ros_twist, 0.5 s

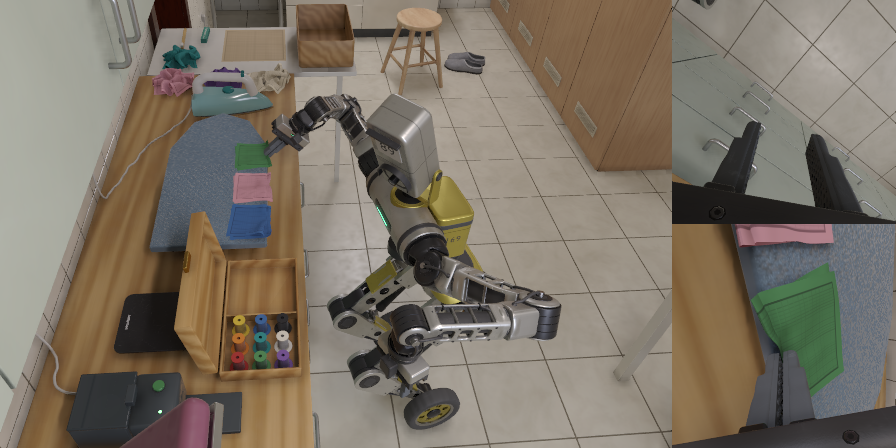R 350 -355 85, 69 -14 -71, 70 -10 71, 2. L 248 468 64, 0 0 -100, -26 97 0, 40. Base. Camera 572 1003 1128, -22 -68 -70, -96 29 3

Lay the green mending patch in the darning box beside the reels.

right_twist: {linear: {x: 0.008, y: -0.001, z: 0.047}, angular: {x: 0.00, y: 0.03, z: 0.00}}
right_gripper: {position: 0.000}
left_twist: {linear: {x: 0.000, y: 0.000, z: 0.000}, angular: {x: 0.00, y: 0.00, z: 0.00}}
left_gripper: {position: 0.040}
cmd_vel: {linear: {x: 0.000, y: 0.000}, angular: {z: 0.000}}
